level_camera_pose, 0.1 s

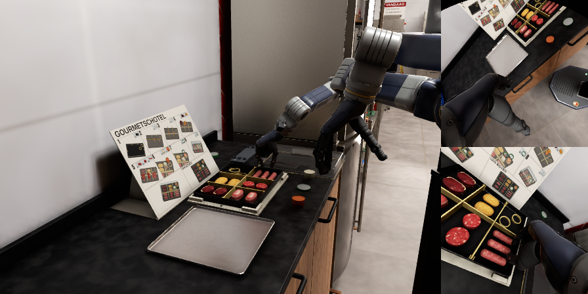R 160 486 1264, 4 100 -2, -88 5 48, 10, tips 15 29 124, 15 65 126, 7 43 74, -10 41 65, -21 39 59. L 273 277 722, 32 93 -20, 79 -37 -48, 96, tips 15 12 123, 21 -106 124, 4 -106 125, -13 -107 122, -28 -104 102. Base. Camera 549, -1 31 95, 100 3 0
R540621566504600498412505548010t500500500i500500500m500500500r500500500l500500500 L568569431532593480579463452096t500500500i500500500m500500500r500500500l500500500 B500500500

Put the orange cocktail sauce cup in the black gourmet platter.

R541621563504600498411505545024t500488500i499512500
